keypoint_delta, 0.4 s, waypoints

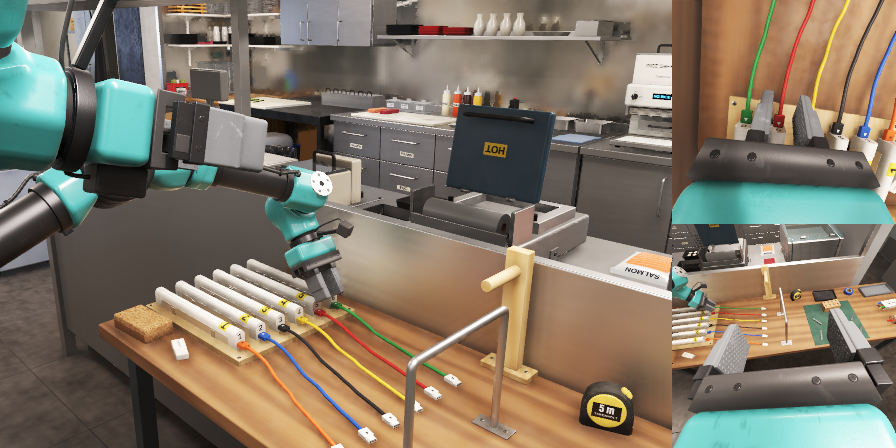R -97 83 476, 76 26 59, 64 -15 -76, 94. L -12 479 1093, 41 83 -39, -70 1 -72, 26. Camera 1404, 0 30 96, 100 -1 0

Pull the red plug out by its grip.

R500500500 L501542499497500501497500501
